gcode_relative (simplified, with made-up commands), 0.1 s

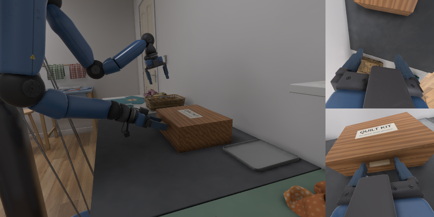R 449 -140 72, 91 -16 -40, -17 -99 0, 80. L 581 130 245, 24 -5 -97, -95 17 -24, 94. Base. Camera 107 -834 332, 44 87 -24, 89 -46 -4

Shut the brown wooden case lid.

T1 G91 G1 X-1.9 Y0.5 Z1.4 A0.1 B0.3 C0.0 S79.9
